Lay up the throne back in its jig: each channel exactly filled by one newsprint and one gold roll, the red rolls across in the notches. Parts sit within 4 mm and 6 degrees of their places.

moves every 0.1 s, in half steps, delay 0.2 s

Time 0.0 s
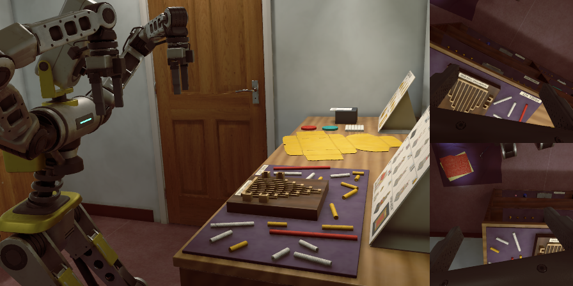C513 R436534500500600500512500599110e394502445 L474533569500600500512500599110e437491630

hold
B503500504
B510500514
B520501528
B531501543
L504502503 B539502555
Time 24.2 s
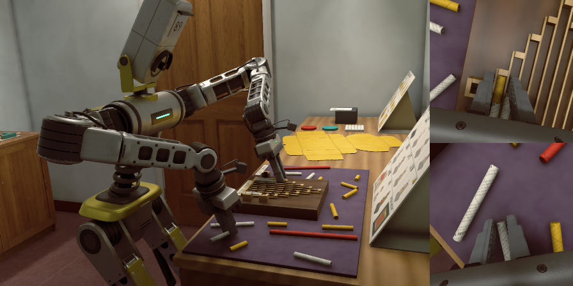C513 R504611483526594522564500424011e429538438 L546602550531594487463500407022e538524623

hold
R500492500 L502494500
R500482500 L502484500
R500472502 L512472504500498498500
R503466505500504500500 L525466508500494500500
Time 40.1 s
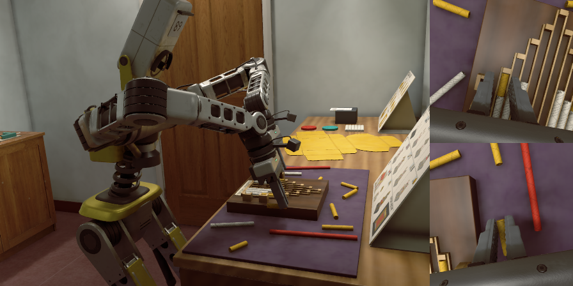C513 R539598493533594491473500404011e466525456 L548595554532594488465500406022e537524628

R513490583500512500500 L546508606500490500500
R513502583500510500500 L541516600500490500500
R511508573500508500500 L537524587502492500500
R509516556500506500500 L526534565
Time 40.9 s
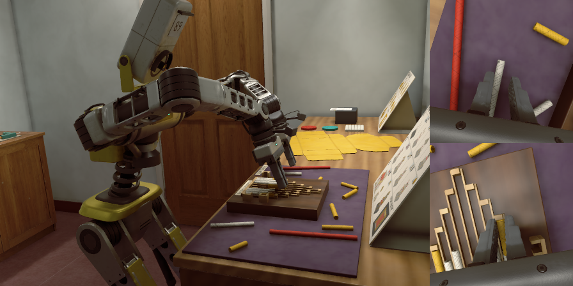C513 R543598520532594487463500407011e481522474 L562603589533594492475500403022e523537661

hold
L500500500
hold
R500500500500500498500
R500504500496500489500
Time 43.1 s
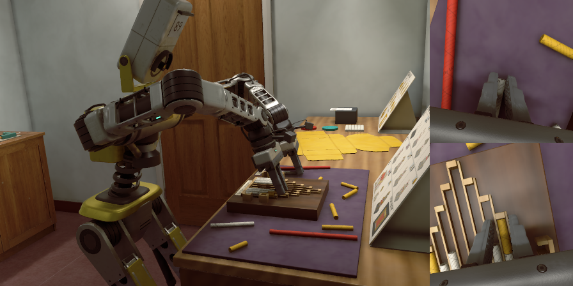C513 R542601521532594487463500407021e482523476 L568610588533594492475500403012e526539658

R467478450500482500500 L489450478500502500500
R457482428500468500500 L480448458500504500500
R445490410500454502500 L470454435500506500500
R440494404500446502500 L463464415500508500500e532464438
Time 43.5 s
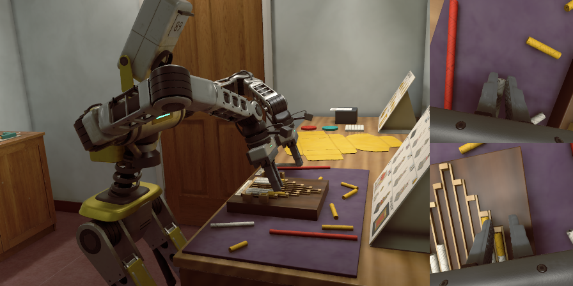C513 R537596513533594490471500404021e477521469 L567601585533594491474500403012e526537657

R439498401500442500500 L456478404500508500500e537466421
R439500399500440500500 L453490401500508500500e534468410
R439506399500440500500 L453498399500508500500
R439510401500442502500 L455502402500508500500
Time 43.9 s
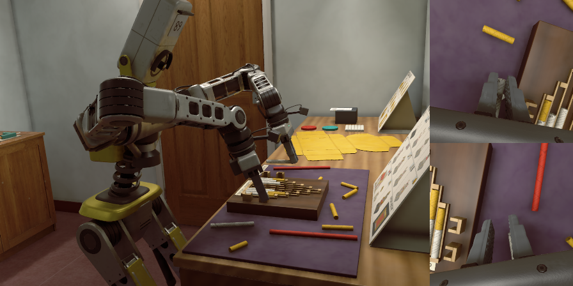C513 R525595493534594503510500400021e455524449 L559594566533594490469500405012e533530645

R442518408500444502500 L457506410500508502500
R448522417500450500500e426532484 L464510421498506502500
R460532435498466500500e451524492 L471514437498504500500
R473536455498480500500 L479516452
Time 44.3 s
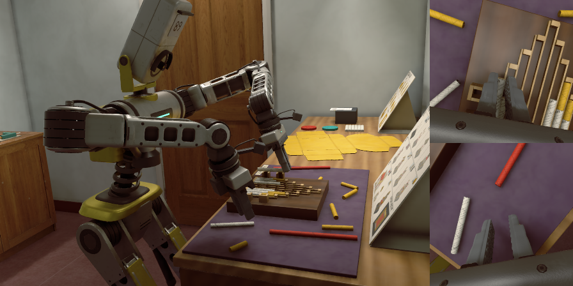C513 R513598472530594517549501413021e432533439 L550595546532594488464501407012e539527625

R486532475 L488516472
R496522489 L494514487
R498512498 L497510495
hold
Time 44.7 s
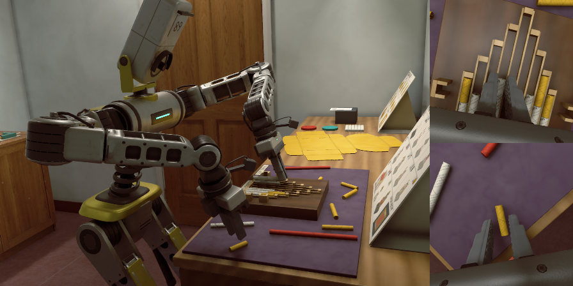C513 R508604464528594521559500420021e424538437 L546598537532594487463500407012e540528614

hold
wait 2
R507504507 L502502500
R512510512 L502506500
R516516515 L502512502
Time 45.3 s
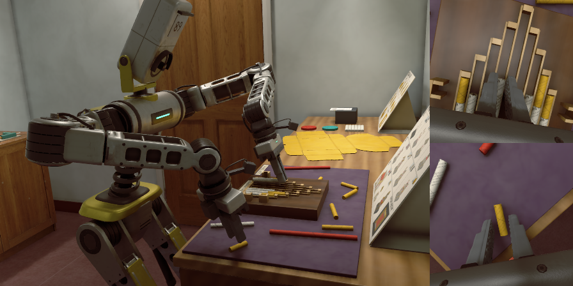C513 R507605464527594520559500420021e424538437 L545599537532594487463500407012e540529613

R516520513 L500514502
R513520510 L498510502
R507516505 L496506501
R504510503 L496504499
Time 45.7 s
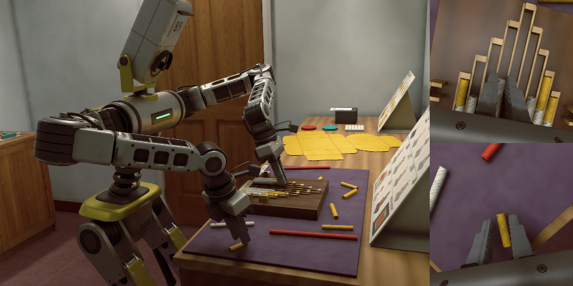C513 R510609467527594520559500420021e428538438 L546601537532594487463500407012e541530613

R502506500500500500488 L498502500500500500510
hold
hold
hold
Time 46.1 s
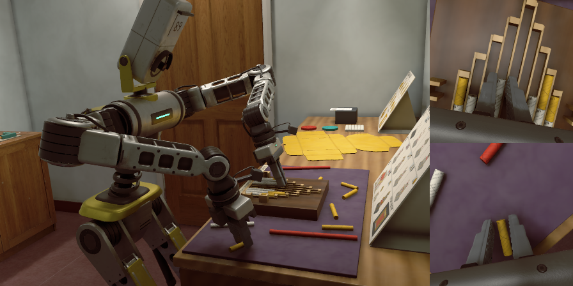C513 R512611467527594520559500420014e430539438 L545602537532594487463500407022e541530612

R500498500 L500498500
R500492500 L500492500e498488502
R500482502 L502484500500500500496
R503466507500502500500 L510482502
R507454517500506500500 L523486506500502500500
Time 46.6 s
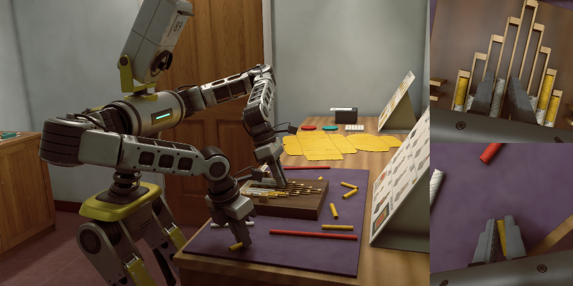C513 R512610467527594520559500420011e430539438 L545602538532594487463500407022e540529613

R524448542500514500500 L541488510500508500500
R538448569500526500500 L553490512500514500500
R550458591500538500500e577450526 L569494515500522500500
R557470602500544500500e597446540 L580496519500530500500
